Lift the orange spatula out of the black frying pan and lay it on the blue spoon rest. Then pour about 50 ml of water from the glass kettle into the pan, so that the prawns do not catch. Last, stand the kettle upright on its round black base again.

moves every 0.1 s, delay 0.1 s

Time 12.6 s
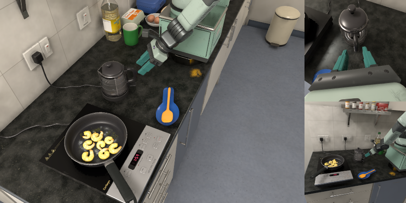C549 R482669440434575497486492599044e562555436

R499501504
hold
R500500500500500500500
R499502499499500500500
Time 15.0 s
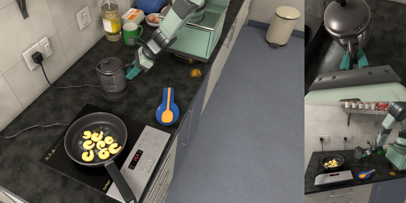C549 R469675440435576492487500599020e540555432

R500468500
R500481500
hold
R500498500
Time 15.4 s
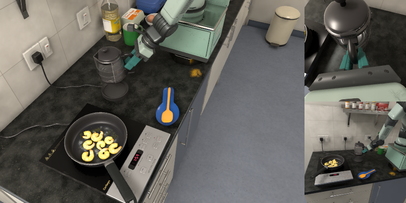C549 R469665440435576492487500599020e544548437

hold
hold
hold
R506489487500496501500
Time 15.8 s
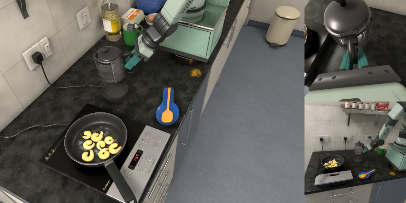C549 R469665440435576492487500599020e544548437

R513480474500492500500
R518474462500489498500
R519473458501488496500
R520473452502486494500
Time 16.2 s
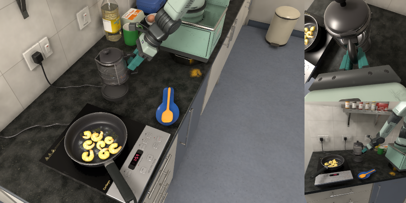C549 R475658429440579486476499597020e551540446

R519476453503486494500
R518478452503486492500
R517480453504487491500
R514482456505488490500e477492505
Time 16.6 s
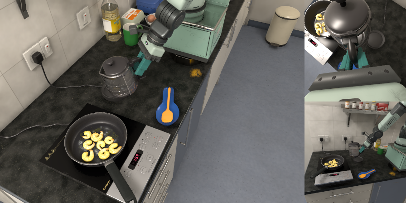C549 R483649409456588480457499590020e549534453

R512485463505490489500
R507487472506493488500
R505489478507494487500e468502495
R501492485508497486500e468505493
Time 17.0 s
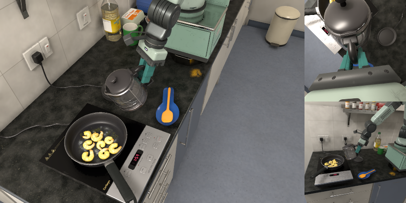C549 R488644395477596486445499583020e536533452

R498494492508499487500
R498496496508500487500
R498496498508500488500
R498497498507500490500
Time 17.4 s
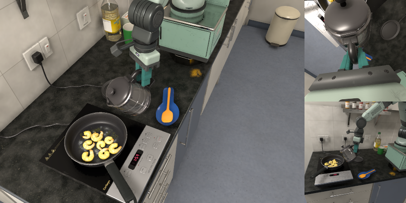C549 R488642392498600499443500582020e525538448

R498497498505500493500
R499498499502500496500
R498497500
hold
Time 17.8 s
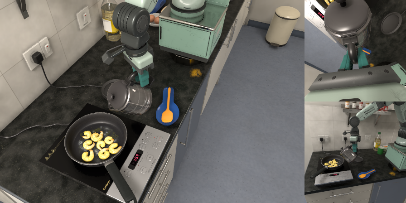C549 R487642391508599506443500582020e521540445

hold
hold
hold
hold
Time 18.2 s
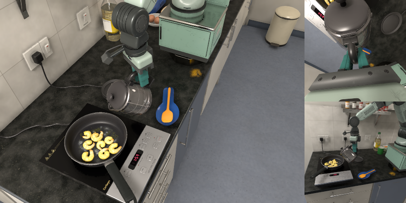C549 R487642391508600505443500582020e521540445

hold
hold
hold
hold
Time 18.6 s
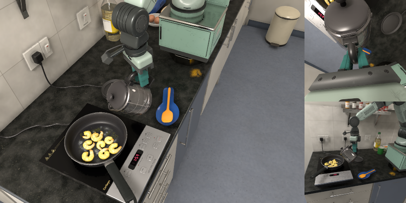C549 R487642391508600505443500582020e521540445

hold
hold
hold
hold
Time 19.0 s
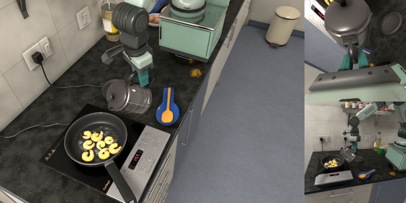C549 R487642391508600505443500582020e521540445

hold
hold
hold
R499497499501500499500
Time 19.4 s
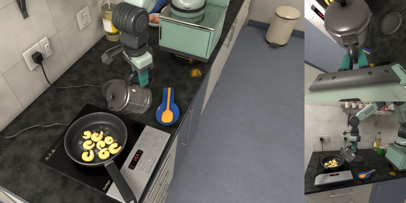C549 R487642391508600505443500582020e521540445

R498496498502500498500
R498496498502500497500
R498496498501500498500
R498497499501500498500
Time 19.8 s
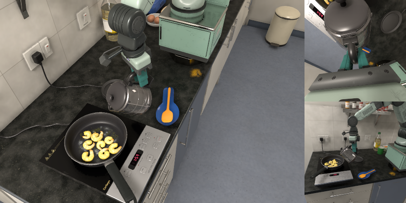C549 R487641391513599509443500582020e519542444

R498497499501500498500
R499497499501500498500
R499496498501500499500
R499497499501500499500
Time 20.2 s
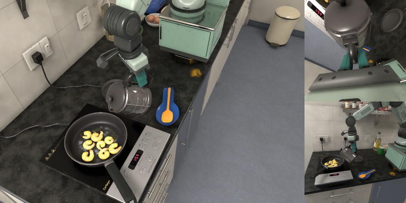C549 R486641391516598511443500582020e517544443

R498497499
R498497499500500499500
hold
hold
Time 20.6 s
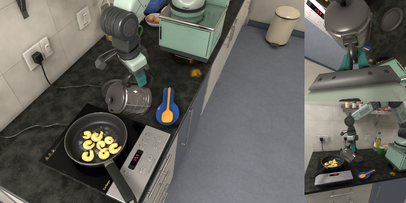C549 R486641390518598512443500582020e516545442

hold
hold
hold
hold
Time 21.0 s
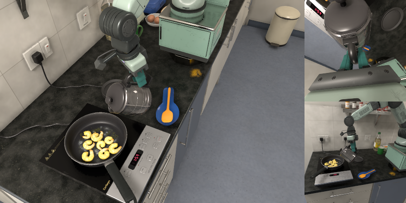C549 R486641390518598512443500582020e516545442

hold
hold
hold
hold
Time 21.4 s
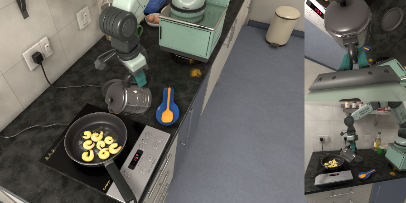C549 R486641390518598512443500582020e516545442

hold
hold
hold
hold
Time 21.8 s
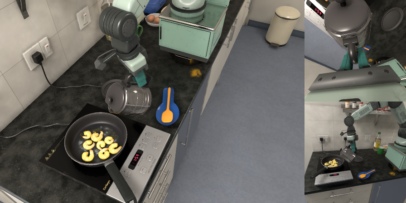C549 R486641390518598512443500582020e516545442

hold
hold
hold
R499498500500500500500
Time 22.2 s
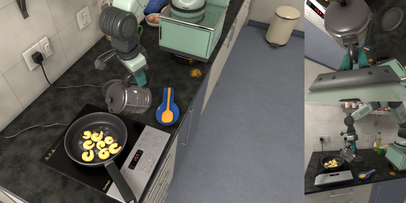C549 R486641390518598512443500582020e516545442

hold
R499497499501500500500
R500496498501500499500
R499497499
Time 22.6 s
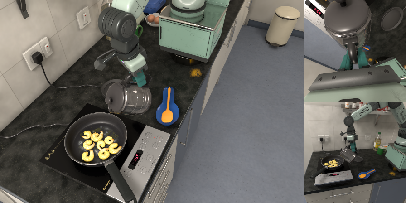C549 R485641390519597514443500582020e515546441

hold
R499498500500500500500
hold
hold
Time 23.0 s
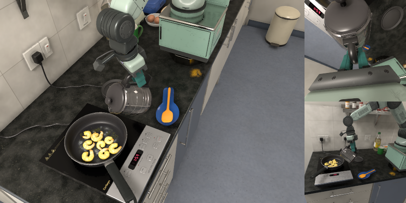C549 R485641390521597515443500582020e515547441

hold
hold
hold
hold
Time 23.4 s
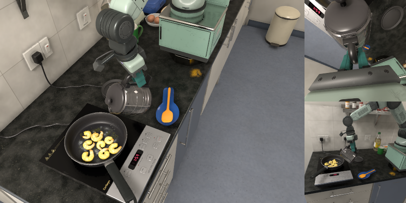C549 R485641390521597515443500582020e515547441

hold
hold
hold
hold
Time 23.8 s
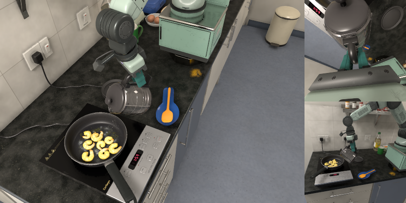C549 R485641390521597515443500582020e515547441

hold
hold
hold
hold
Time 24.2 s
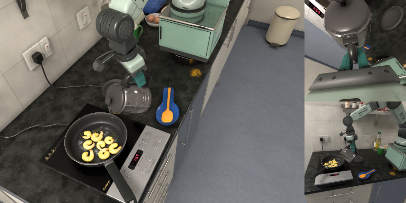C549 R485641390521597515443500582020e515547441

hold
hold
hold
hold
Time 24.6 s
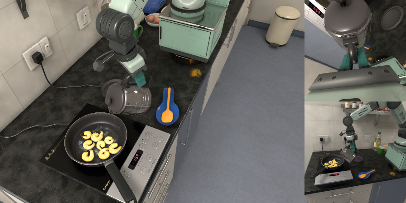C549 R485641390521597515443500582020e515547441

hold
hold
hold
hold
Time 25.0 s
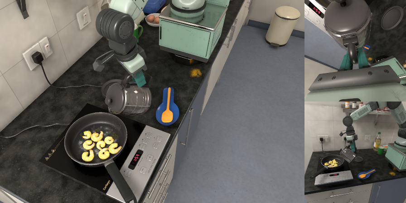C549 R485641390521597515443500582020e515547441

hold
hold
hold
hold
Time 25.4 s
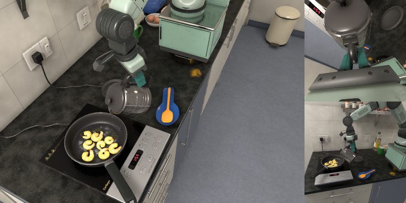C549 R485641390521597515443500582020e515547441

hold
hold
hold
hold
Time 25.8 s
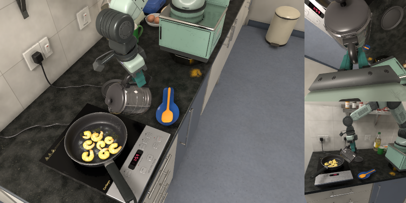C549 R485641390521597515443500582020e515547441

hold
hold
hold
hold
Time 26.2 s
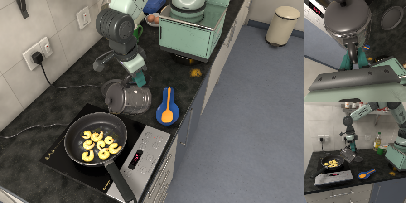C549 R485641390521597515443500582020e515547441

hold
hold
hold
hold
